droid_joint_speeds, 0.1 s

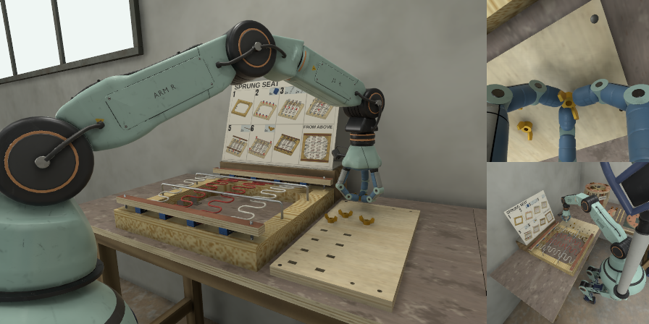R joints 27 49 55 6 66 29, 564 -297 26, 0 0 -100, 53 -85 0, 9, tips 0 -13 131, 12 7 131, -10 5 131. Torso joints 152. Base. Camera -234 -480 283, 81 56 -18, 56 -83 -4

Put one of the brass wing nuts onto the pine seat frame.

[-0.04, -0.28, -0.05, -0.02, 0.32, -0.29, 1.00, 0.000, 0.000, 0.000, 0.000, 0.000, 0.000, 0.000, 0.000, 0.000, 0.000, 0.000, 0.000, 0.00]
